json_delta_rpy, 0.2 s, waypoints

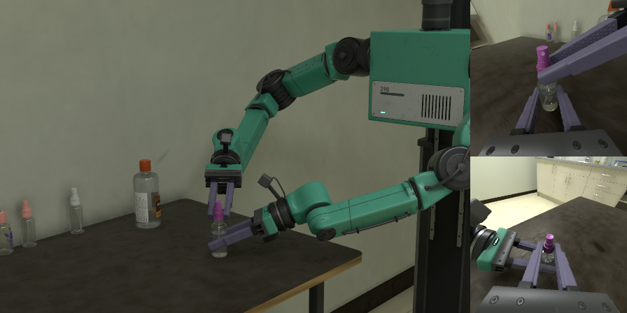R 526 -224 93, 68 57 -46, 64 -77 0, 22. L 536 -227 31, 62 -68 -39, -73 -68 0, 32. Camera 1397 722 523, -68 -70 -23, -71 70 -2

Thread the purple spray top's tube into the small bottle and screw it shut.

{"right": {"position": {"x": -0.5, "y": 0.5, "z": -4.1}, "rotation": {"roll": 0.0, "pitch": 0.0, "yaw": 0.1}, "grip": 0.45}, "left": {"position": {"x": 0.0, "y": 0.2, "z": 0.0}, "grip": 0.31}}
